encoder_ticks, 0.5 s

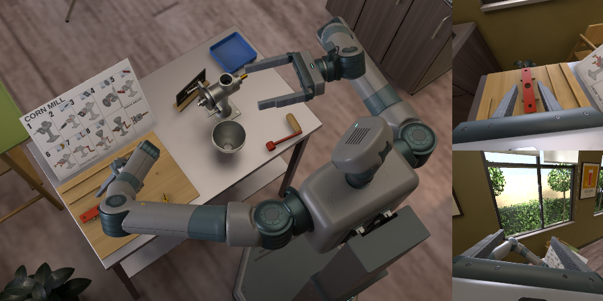R joints 84 6 -31 140 -118 81 66, 374 130 681, 28 96 -9, 92 -29 -27, 128. L joints 77 57 -114 97 48 -98 -32, 523 601 60, -7 75 -65, 100 9 0, 53. Torso joints 839. Camera -206 607 1920, 34 -23 -91, -50 -86 4
3007,2120,1691,3644,701,2968,2796,128,2923,2695,755,3152,2593,937,1686,53,839

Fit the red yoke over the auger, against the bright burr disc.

3007,2120,1691,3645,701,2968,2796,128,2897,2686,751,3112,2583,965,1685,53,839
